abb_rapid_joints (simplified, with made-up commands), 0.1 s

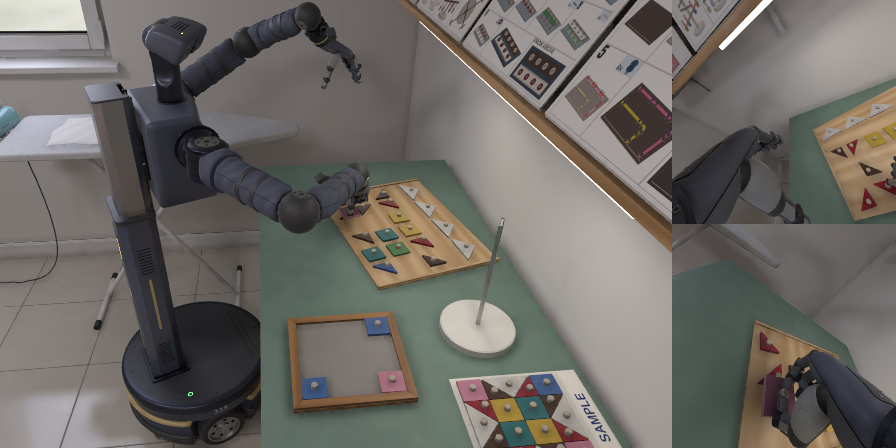R joints 87 75 -98 112 102 -43 -28, 480 -268 872, 3 4 -100, 56 83 5, 3, tips 18 34 106, 19 58 108, 7 44 63, -10 41 57, -22 41 51. L joints 118 -1 -74 68 76 -101 67, 538 -91 1218, 0 0 -100, -100 0 0, 96, tips 15 12 123, 21 -106 124, 4 -106 125, -13 -107 122, -28 -104 102. Torso joints 623. Base. Camera -251 -1422 1740, 42 72 -56, 87 -49 2
T_ROB_R: MoveAbsJ [86.9,75.2,-97.7,112.0,102.5,-43.3,-27.7], v10, fine, tool0;
T_ROB_R: g_MoveTo 2.5;
T_ROB_R: Set_thumb [17.6,33.6,106.2];
T_ROB_R: Set_index [18.8,57.8,107.6];
T_ROB_R: Set_middle [6.5,44.4,63.0];
T_ROB_R: Set_ring [-10.1,41.5,56.7];
T_ROB_R: Set_little [-21.6,41.3,51.2];
T_ROB_L: MoveAbsJ [118.5,-1.5,-74.4,67.9,75.9,-101.2,66.8], v10, fine, tool0;
T_ROB_L: g_MoveTo 96.0;
T_ROB_L: Set_thumb [15.1,12.0,123.1];
T_ROB_L: Set_index [21.1,-105.7,124.2];
T_ROB_L: Set_middle [4.0,-106.2,125.3];
T_ROB_L: Set_ring [-12.5,-106.9,121.6];
T_ROB_L: Set_little [-28.1,-104.4,102.2];
Set_torso [623.3];
Set_base [0.0,0.0,0.0];

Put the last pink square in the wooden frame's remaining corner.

T_ROB_R: MoveAbsJ [85.6,84.6,-96.8,115.6,105.8,-45.1,-33.9], v400, fine, tool0;
T_ROB_R: g_MoveTo 0.0;
T_ROB_R: Set_thumb [18.0,38.6,103.7];
T_ROB_R: Set_index [19.7,52.5,104.9];
T_ROB_R: Set_middle [6.5,43.7,63.5];
T_ROB_R: Set_ring [-10.4,42.8,56.0];
T_ROB_R: Set_little [-21.3,41.4,51.0];
T_ROB_L: MoveAbsJ [118.5,-1.5,-74.4,67.9,75.9,-101.3,66.9], v10, fine, tool0;
